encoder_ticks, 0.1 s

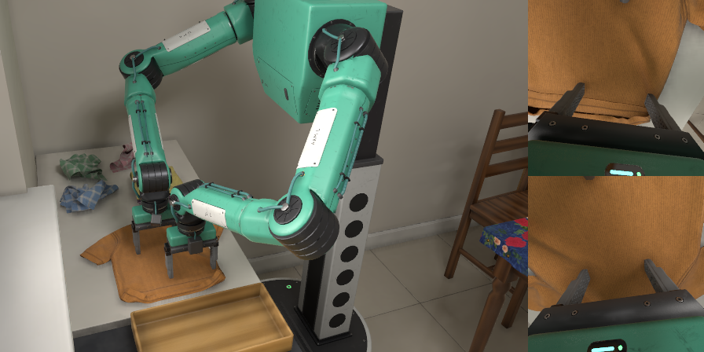R joints 66 7 -111 83 67 -66 -4, 476 53 794, 0 -1 -100, 100 1 0, 89. L joints 49 43 -93 110 51 -73 -17, 414 180 801, -1 0 -100, -100 0 1, 98. Torso joints 772. Base. Camera 681 1152 1633, -36 -79 -49, -92 38 7
2802,2123,785,2997,2808,1298,2000,89,2607,2540,993,3297,2625,1215,1858,98,772,0,0,2048

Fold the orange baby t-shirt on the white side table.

2800,2123,784,2994,2808,1300,1999,89,2606,2541,992,3295,2624,1217,1857,98,772,0,0,2048
